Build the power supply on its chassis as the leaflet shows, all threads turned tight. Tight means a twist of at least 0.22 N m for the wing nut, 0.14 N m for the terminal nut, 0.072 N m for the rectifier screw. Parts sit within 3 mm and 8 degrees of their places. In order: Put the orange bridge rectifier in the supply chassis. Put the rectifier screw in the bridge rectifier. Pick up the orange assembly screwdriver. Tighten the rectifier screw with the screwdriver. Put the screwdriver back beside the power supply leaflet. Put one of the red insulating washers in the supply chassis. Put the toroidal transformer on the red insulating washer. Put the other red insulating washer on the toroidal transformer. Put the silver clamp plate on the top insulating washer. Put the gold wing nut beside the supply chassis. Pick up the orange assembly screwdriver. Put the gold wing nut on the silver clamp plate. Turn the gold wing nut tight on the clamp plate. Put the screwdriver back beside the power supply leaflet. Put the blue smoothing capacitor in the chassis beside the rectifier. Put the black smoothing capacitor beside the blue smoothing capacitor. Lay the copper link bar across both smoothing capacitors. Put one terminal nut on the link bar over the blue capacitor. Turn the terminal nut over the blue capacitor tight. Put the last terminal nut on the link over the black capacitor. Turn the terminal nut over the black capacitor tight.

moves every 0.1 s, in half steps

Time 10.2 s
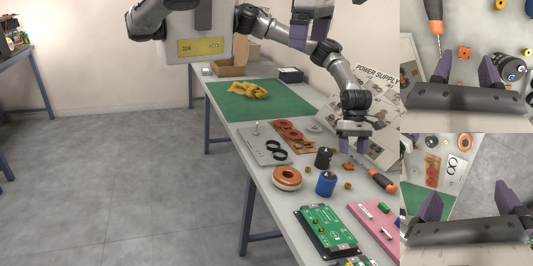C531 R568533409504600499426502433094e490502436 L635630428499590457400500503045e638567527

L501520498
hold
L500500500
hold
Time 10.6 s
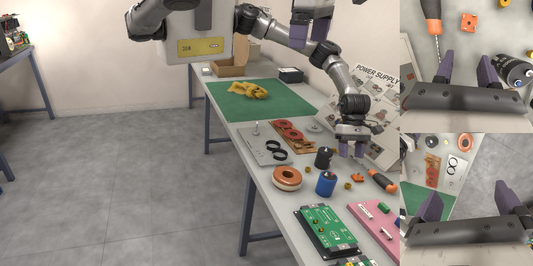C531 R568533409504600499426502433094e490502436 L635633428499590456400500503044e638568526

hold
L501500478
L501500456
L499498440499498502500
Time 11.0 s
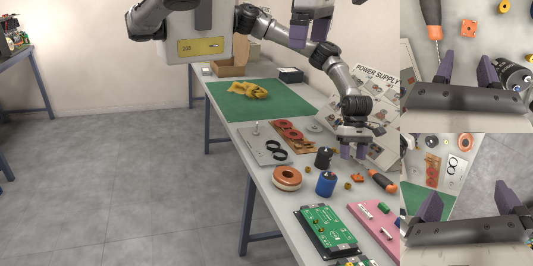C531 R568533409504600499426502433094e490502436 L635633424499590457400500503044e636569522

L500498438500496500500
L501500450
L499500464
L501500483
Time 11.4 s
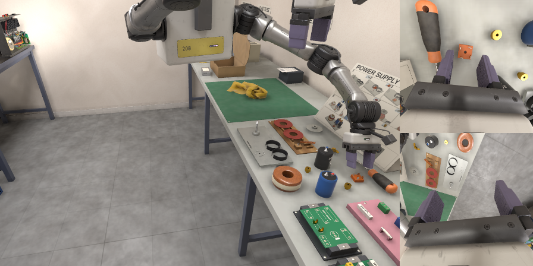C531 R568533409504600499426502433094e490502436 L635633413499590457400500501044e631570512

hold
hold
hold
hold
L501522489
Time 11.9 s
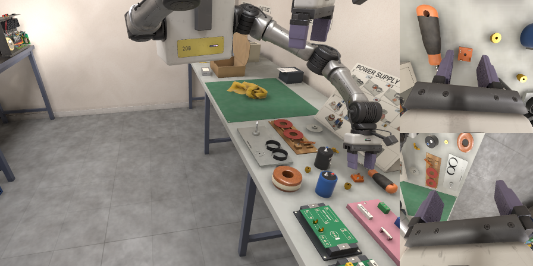C531 R568533409504600499426502433094e490502436 L635633413499590457400500501044e630570512

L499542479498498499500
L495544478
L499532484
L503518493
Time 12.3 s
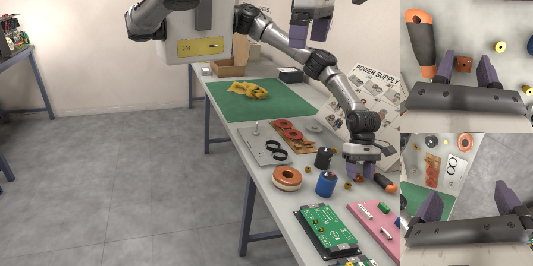C531 R568533409504600499426502433094e490502436 L635640409500590456400500501044e625574506

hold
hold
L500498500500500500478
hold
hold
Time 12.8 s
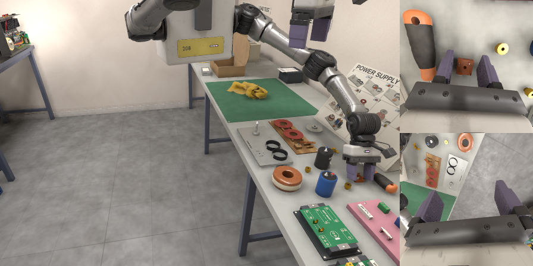C531 R568533409504600499426502433094e490502436 L635641408500590456400500500044e625574506

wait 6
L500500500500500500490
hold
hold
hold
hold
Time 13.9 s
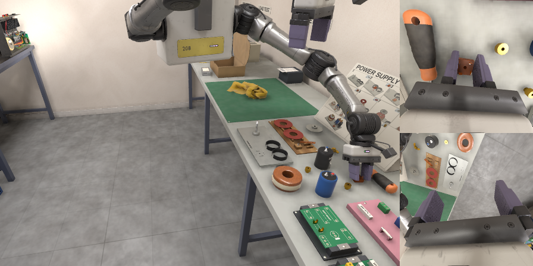C531 R568533409504600499426502433094e490502436 L635641409500590456400500500028e625574506

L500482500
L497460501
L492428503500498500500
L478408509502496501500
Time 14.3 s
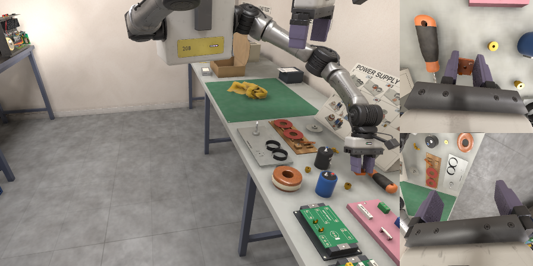C531 R568533409504600499426502433094e490502436 L634631409501590456400500500028e628571508

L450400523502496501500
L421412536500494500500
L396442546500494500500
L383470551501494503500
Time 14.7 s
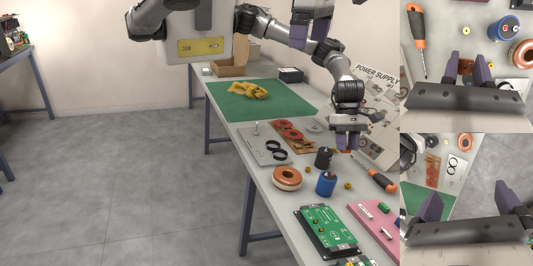C531 R568533409504600499426502433094e490502436 L617615417503590456400501495028e635564515

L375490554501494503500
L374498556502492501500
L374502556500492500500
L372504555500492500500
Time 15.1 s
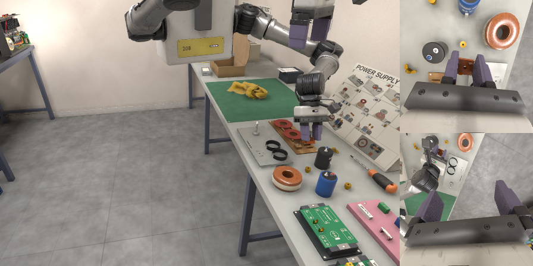C531 R568533409504600499426502433094e490502436 L592614428505590456401500490028e635566517

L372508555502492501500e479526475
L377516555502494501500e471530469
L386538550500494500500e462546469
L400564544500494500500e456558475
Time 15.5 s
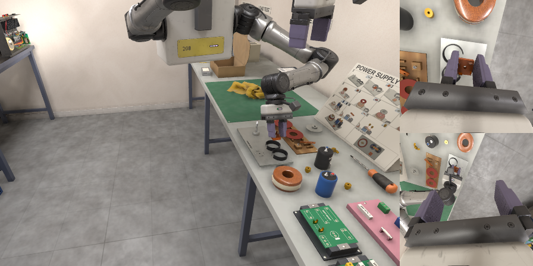C531 R568533409504600499426502433094e490502436 L568619439507590456401500485028e629573512

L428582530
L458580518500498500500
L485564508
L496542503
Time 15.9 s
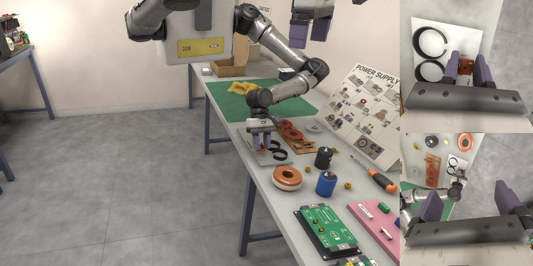C531 R568533409504600499426502433094e490502436 L560634442508590456401500483028e622584511

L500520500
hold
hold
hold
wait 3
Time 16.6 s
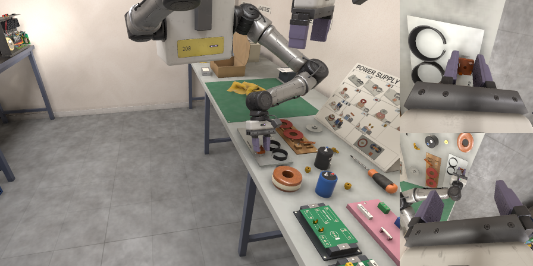C531 R568533409504600499426502433094e490503436 L560636442508590456401500483028e622585511

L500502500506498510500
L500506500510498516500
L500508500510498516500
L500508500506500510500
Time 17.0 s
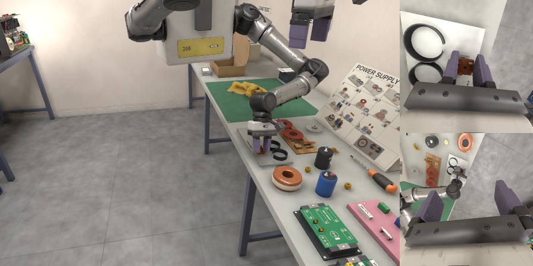C531 R568533409504600499426502433094e490502436 L560637442500592462402492482028e622585512

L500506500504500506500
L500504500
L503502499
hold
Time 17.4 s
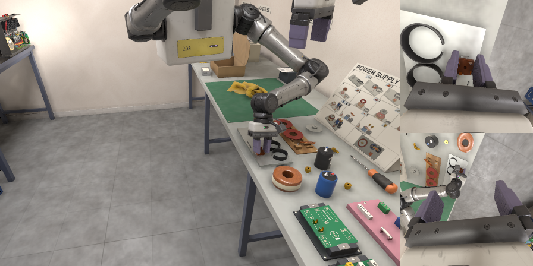C531 R568533409504600499426502433094e490502436 L560638442498593463402491482028e622585512

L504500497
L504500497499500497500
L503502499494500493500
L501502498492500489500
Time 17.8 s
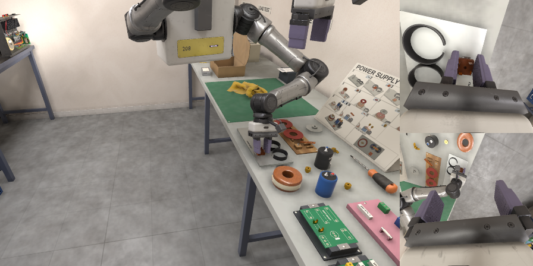C531 R568533409504600499426502433094e490502436 L561638442501592461402494482028e622585512

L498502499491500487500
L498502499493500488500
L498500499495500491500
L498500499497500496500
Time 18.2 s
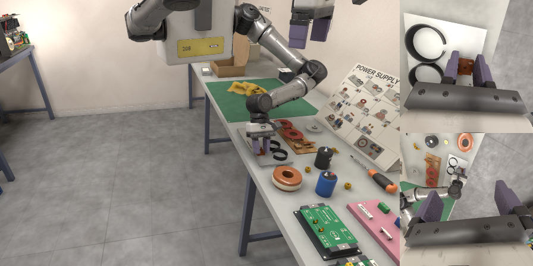C531 R568533409504600499426502433094e490503436 L560638442508590457402500482028e621586512

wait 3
L500500500500500500510
L500500500500500500509
hold
hold
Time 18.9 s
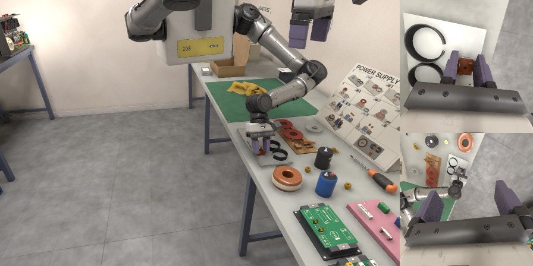C531 R568533409504600499426502433094e490502436 L560638442508590457402500482034e621587512

hold
hold
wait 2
L500478500e505486494
L506458501502498501485e514474493
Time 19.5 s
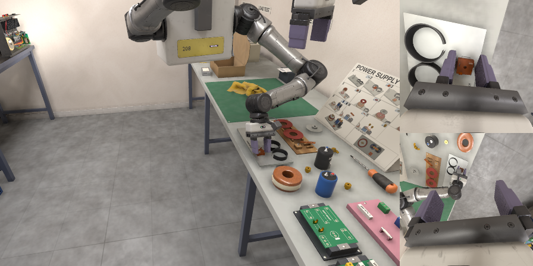C531 R568533409504600499426502433094e490502436 L560637443508590457402500482037e621586511

L537450511509494504500
L571460522520490509500
L599472533530484512500
L609484536536480513500
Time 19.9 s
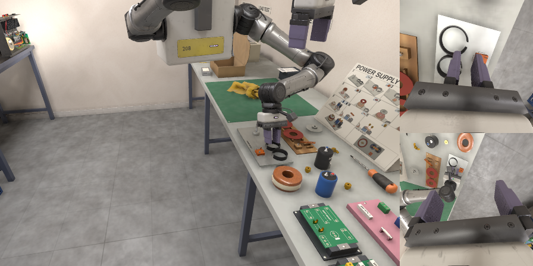C531 R568533409504600499426502433094e490502436 L573628446506595468403497475022e629578517

L610494538539478512500
L606498537537478511500
L590502529529482509500
L569506522522488506500
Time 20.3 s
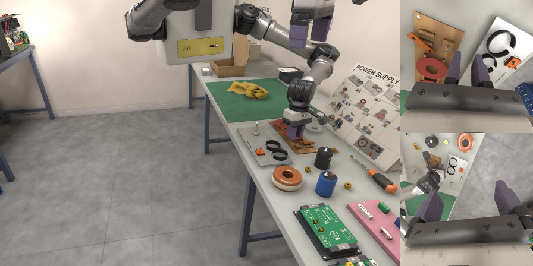C531 R568533409504600499426502433094e490502436 L594627453501600493408498461022e636571525

L546510515513492501500e509488513
L528512511507496499500e506492507
L514510507504498500500e503496504
hold
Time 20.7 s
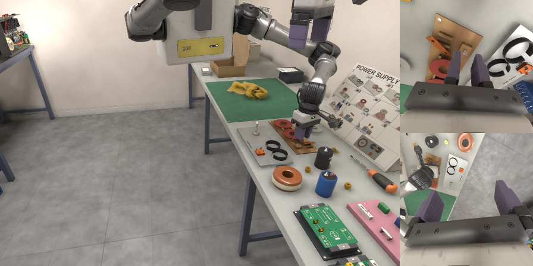C531 R568533409504600499426502433094e490502436 L601630456500600500410500457022e638569528

hold
hold
hold
L496524505
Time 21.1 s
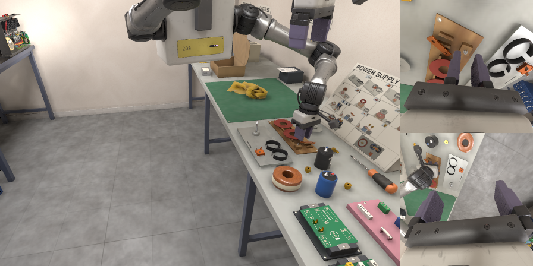C531 R568533409504600499426502433094e490502436 L601630456500600500410500457022e638569527

L495546511
L495552511
L498538504
L501520498
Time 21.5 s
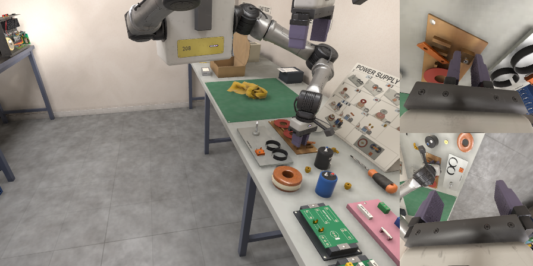C531 R568533409504600499426502433094e490502436 L600639457500600501410500457022e636573528

L500506500
hold
L500498500498500499478
hold
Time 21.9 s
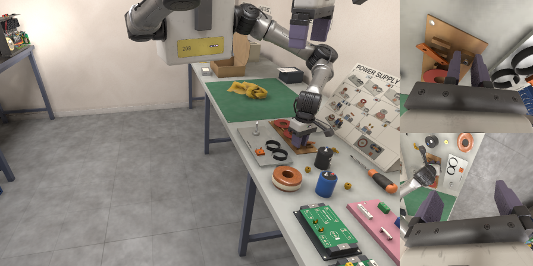C531 R568533409504600499426502433094e490502436 L600639457500600500410500457022e636574528

L500500500
hold
hold
hold
